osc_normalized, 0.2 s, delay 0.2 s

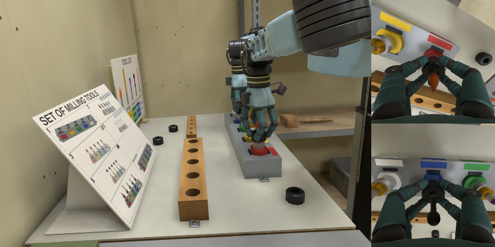R 332 -185 114, 0 0 -100, -8 100 0, 16, tips 20 -15 129, 19 17 130, -19 17 130, -19 -16 130. L 326 114 114, 0 0 -100, -42 91 0, 16, tips 20 16 128, 19 -16 130, -19 -16 129, -19 17 130. Base. Camera 474 827 376, 7 -95 -29, -100 -5 -9

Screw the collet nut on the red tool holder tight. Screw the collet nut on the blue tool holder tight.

[0.000, 0.000, 0.000, -0.001, 0.001, -0.657, 0.97, 0.000, 0.000, 0.000, 0.000, 0.000, 0.000, 0.000, 0.000, 0.000, 0.000, 0.000, 0.000, 0.000, 0.000, 0.000, 0.002, 0.005, -0.657, 0.98, 0.000, 0.000, 0.000, 0.000, 0.000, 0.000, 0.000, 0.000, 0.000, 0.000, 0.000, 0.000, 0.000, 0.000, 0.000]
